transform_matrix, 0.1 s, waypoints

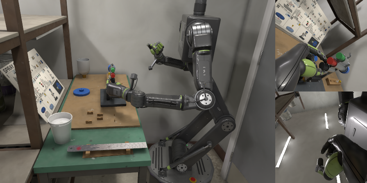R 289 -51 306, 64 30 70, -51 85 10, 5, tips 18 33 106, 18 62 108, 7 44 74, -10 40 66, -21 39 59. L 458 247 147, 26 -97 0, -97 -26 1, 2, tips 1 -35 125, 29 -58 126, 7 -45 69, -10 -41 62, -21 -40 56. Base. Camera 242 1243 534, 7 -91 -40, -99 -10 4
right matrix: 0.570 -0.511 0.643 0.289 0.424 0.854 0.303 -0.051 -0.704 0.100 0.703 0.306; gripper: 0.005; thumb: 0.018 0.033 0.106; index: 0.018 0.062 0.108; middle: 0.007 0.044 0.074; ring: -0.010 0.040 0.066; little: -0.021 0.039 0.059
left matrix: 0.009 -0.965 0.261 0.458 0.007 -0.261 -0.965 0.247 1.000 0.010 0.004 0.147; gripper: 0.002; thumb: 0.001 -0.035 0.125; index: 0.029 -0.058 0.126; middle: 0.007 -0.045 0.069; ring: -0.010 -0.041 0.062; little: -0.021 -0.040 0.056
base: 0.000 0.000 0.000

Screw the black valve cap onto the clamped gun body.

right matrix: 0.571 -0.511 0.643 0.289 0.424 0.854 0.303 -0.052 -0.703 0.100 0.704 0.306; ring: -0.010 0.040 0.065; little: -0.021 0.039 0.060
left matrix: 0.008 -0.965 0.261 0.457 0.007 -0.261 -0.965 0.248 1.000 0.010 0.005 0.147; gripper: 0.009; thumb: 0.006 -0.029 0.125; index: 0.024 -0.064 0.126; middle: 0.007 -0.045 0.068; ring: -0.010 -0.041 0.061; little: -0.022 -0.040 0.055
base: 0.000 0.000 -0.001
